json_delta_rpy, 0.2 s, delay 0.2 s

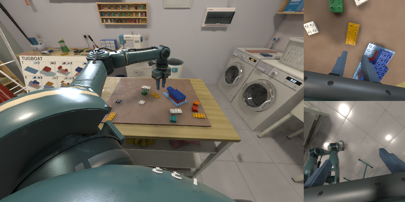R 300 -414 229, 0 0 -100, 0 -100 0, 110. L 521 410 96, 0 -1 -100, 99 -17 0, 33. Base. Head 45 41. Camera 88 58 458, 53 53 -66, 71 -71 0

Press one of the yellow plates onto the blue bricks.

{"base": {"forward": 1.5, "left": 1.2, "turn_left": -0.1}}
